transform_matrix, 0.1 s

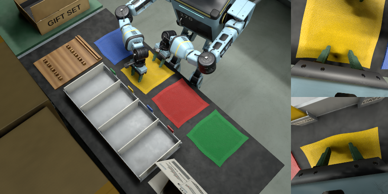R 573 -99 13, 20 -4 -98, -23 -97 0, 57. L 401 -60 14, 40 -10 -91, -22 -98 1, 56. Base. Camera 1320 548 1479, -39 -30 -87, -61 79 0
right matrix: 0.953 -0.227 0.200 0.573 -0.222 -0.974 -0.045 -0.099 0.205 -0.002 -0.979 0.013; gripper: 0.057
left matrix: 0.890 -0.221 0.398 0.401 -0.200 -0.975 -0.095 -0.060 0.409 0.005 -0.912 0.014; gripper: 0.056
base: 0.000 0.000 0.000

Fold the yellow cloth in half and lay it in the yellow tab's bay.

right matrix: 0.953 -0.227 0.200 0.573 -0.223 -0.974 -0.045 -0.099 0.205 -0.002 -0.979 0.009
left matrix: 0.890 -0.221 0.398 0.401 -0.200 -0.975 -0.095 -0.060 0.409 0.005 -0.913 0.010
